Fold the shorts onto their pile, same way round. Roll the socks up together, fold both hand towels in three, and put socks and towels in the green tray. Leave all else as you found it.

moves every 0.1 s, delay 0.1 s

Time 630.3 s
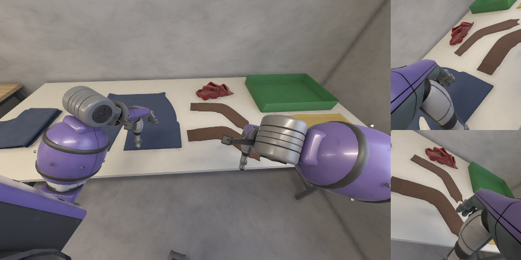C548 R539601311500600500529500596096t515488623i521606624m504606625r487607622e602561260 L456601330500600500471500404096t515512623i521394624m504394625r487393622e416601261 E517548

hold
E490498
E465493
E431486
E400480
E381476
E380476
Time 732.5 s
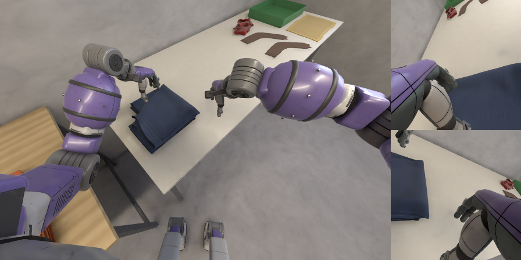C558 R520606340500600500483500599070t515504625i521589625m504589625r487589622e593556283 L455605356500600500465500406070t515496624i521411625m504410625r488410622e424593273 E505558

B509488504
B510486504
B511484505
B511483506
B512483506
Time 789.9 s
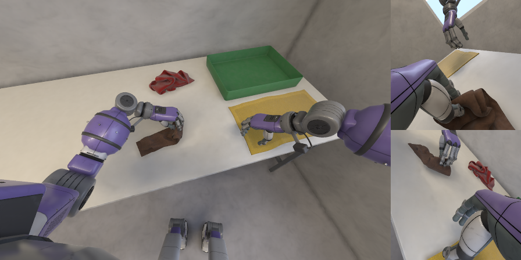C558 R554621312500600500423500564051t515514624i521580625m504580625r488580621e621545248 L481631330541591505410542490002t514467624i521449626m503451627r487453621e421599258 E505558

L488501498502491486500
L487504498502492486500
L486506498503492485500
L486508498503493486500
L487510498504494487500
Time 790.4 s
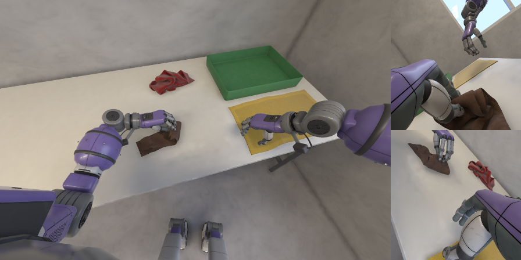C558 R554621312500600500423500564051t515514624i521580625m504580625r488580621e621545248 L475632330560578515424562481002t514467624i521449626m503451627r487453621e422602250 E505558

L489509499503495489500
L491508499502496491500
L495505499502498495500
L498502500501499498500
hold
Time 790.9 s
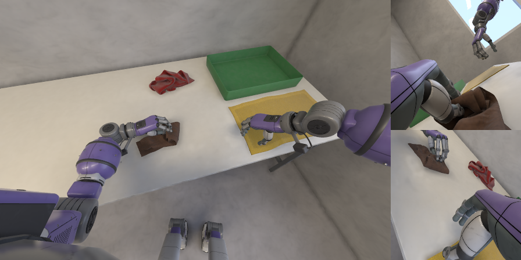C558 R554621312500600500423500564051t515514624i521580625m504580625r488580621e621545248 L471636329571567524436574479002t514467624i521449626m503450627r487453621e425604246 E505558

hold
hold
L499500500498500506500
L498500499496500511500t505468485i498516492m502507494r499494501
L497499499496500513500t503493497i500494500m501485501r499485501
L498500499496500513500t502515500i500477500m501479499r498472501
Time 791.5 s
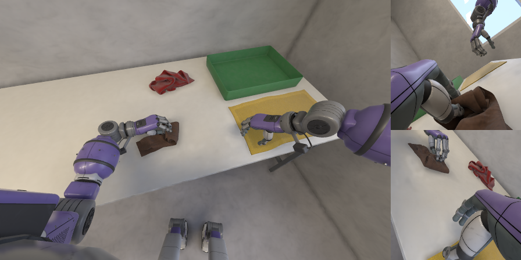C558 R554621312500600500423500564051t515514624i521580625m504580625r488580621e621545248 L470636329565573521431568477002t514467624i521449626m503450627r487452622e423604246 E505558

L497499499496500514500t501521501i499476500m501478499r501479500
L497500499495500513500t501524501i499476498m501484498r502488499
L497500499496500513500t500511500i499489499m500490499r502492499
L497500499496500514500t500502500i500497499
L497500499496500514500
